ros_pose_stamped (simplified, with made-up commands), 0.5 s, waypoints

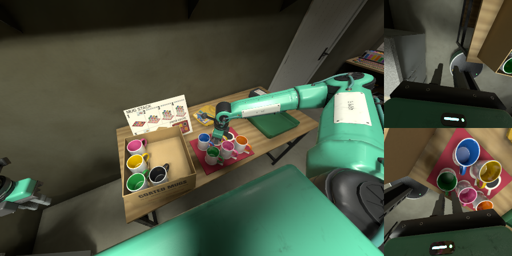R 467 -314 226, 1 0 -100, 73 -68 1, 17. L 408 404 311, 0 0 -100, 1 -100 0, 26. Base. Head -22 48. Camera 128 -29 799, 62 -25 -74, -37 -93 0
right_pose: {position: {x: 0.4672, y: -0.3137, z: 0.2258}, orientation: {x: 0.916, y: 0.401, z: 0.006, w: 0.004}}
right_gripper: {position: 0.0171}
left_pose: {position: {x: 0.4078, y: 0.4041, z: 0.3112}, orientation: {x: 1.000, y: 0.005, z: -0.002, w: 0.001}}
left_gripper: {position: 0.0256}
base: {forward: 0.0000, left: 0.0000, turn_left: 0.000}
head: {pan: -0.383, tilt: 0.838}

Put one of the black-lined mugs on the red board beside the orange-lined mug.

right_pose: {position: {x: 0.4571, y: -0.1212, z: 0.2484}, orientation: {x: 0.784, y: 0.621, z: 0.005, w: -0.001}}
left_pose: {position: {x: 0.4077, y: 0.4047, z: 0.3108}, orientation: {x: 1.000, y: 0.005, z: -0.002, w: 0.001}}
base: {forward: 0.0000, left: 0.0001, turn_left: 0.000}
